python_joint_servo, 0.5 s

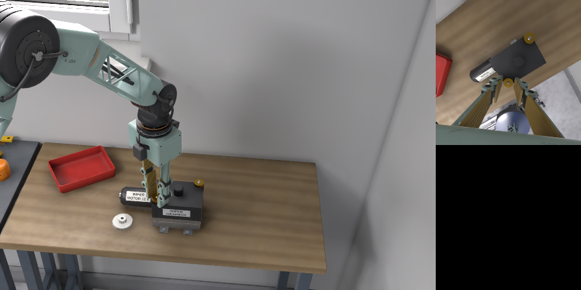R joints 29 46 90 0 44 11, 775 -422 124, 0 0 -100, -65 -76 0, 36. Torso joints 143. Camera -290 -601 1237, 76 1 -65, 6 -100 5
arm.servo_j([0.514, 0.802, 1.576, -0.003, 0.763, 0.200])
arm.gripper.move(0.036)
torso.move(0.143)

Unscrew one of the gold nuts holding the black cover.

arm.servo_j([0.514, 0.802, 1.574, -0.004, 0.766, 1.001])
